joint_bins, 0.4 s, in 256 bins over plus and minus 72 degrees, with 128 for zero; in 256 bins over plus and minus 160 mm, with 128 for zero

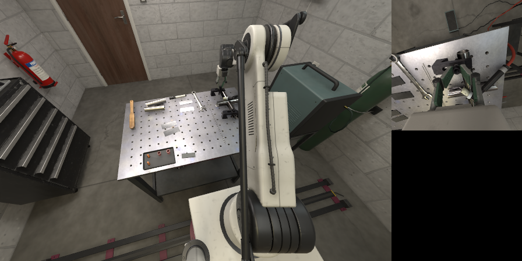R joints 14 58 117 0 90 170, 853 -202 74, 0 0 -100, -7 -100 0, 19. Torso joints 363. Camera 52 183 671, 58 -14 -80, -23 -97 0

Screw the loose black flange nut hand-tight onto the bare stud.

128 128 128 128 128 128 59 128
